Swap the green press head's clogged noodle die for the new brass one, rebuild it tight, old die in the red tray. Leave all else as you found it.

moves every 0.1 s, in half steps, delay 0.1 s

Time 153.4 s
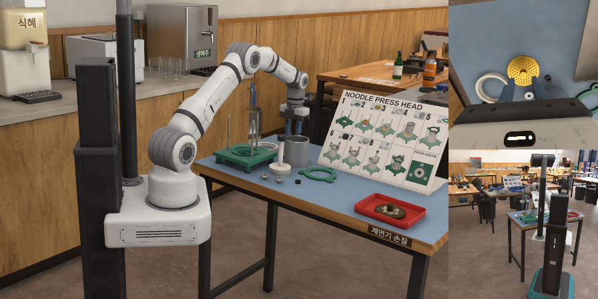C519 R568648737500600500575500434036e514560667

R500542500
R500538500
R500528500500500500464
R500514500
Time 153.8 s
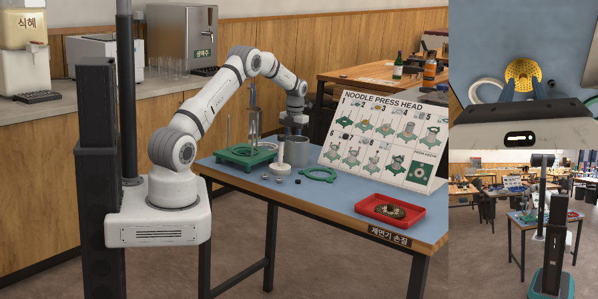C519 R568656737500600500575500434036e516563668

hold
R500500500
hold
hold
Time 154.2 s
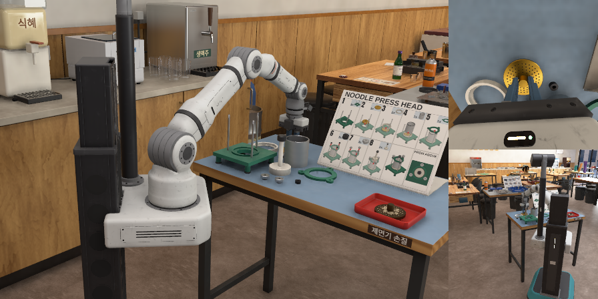C519 R568658737500600500575500434020e516564669

R495468496
R489436492
R476404482501500498500
R463394473
